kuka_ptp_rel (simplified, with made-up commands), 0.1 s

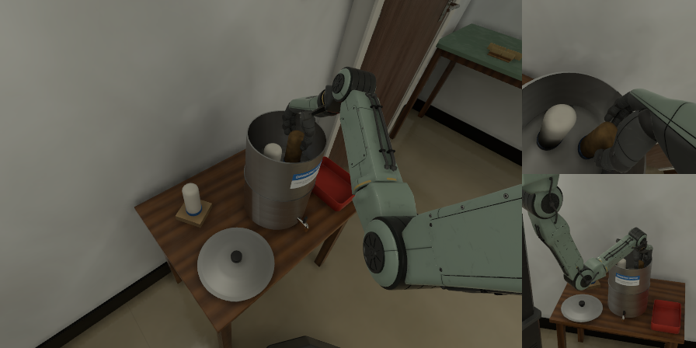R joints 10 15 92 14 -73 -22, 671 -38 911, 0 0 -100, 98 20 0, 57, tips 19 18 148, 30 94 150, 9 94 150, -13 48 80. Torso joints 744. Base. Camera 101 247 1434, 64 -21 -74, -23 -97 7

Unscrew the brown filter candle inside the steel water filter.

GRIP(42.9)
SET_thumb({thumb_x 0.0, thumb_y 3.2, thumb_z 0.0})
SET_index({index_x 0.0, index_y -3.7, index_z 0.0})
SET_middle({middle_x 0.0, middle_y -3.7, middle_z 0.0})
